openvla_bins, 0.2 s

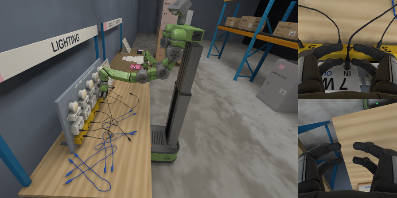R -55 -336 1853, -10 84 53, -16 52 -84, 22, tips 18 -19 131, 18 19 131, -18 19 131, -18 -20 131. L -416 -10 1272, -23 82 52, 1 54 -84, 18, tips 18 18 131, 18 -16 130, -18 -17 130, -18 17 130. Base. Camera 1636, 10 -84 -54

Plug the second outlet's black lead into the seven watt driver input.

128 128 128 128 128 128 45 128 128 128 128 128 128 128 128 128 128 128 128 128 128 128 128 128 128 49 128 127 127 128 129 128 128 129 128 128 128 128 128 128 128
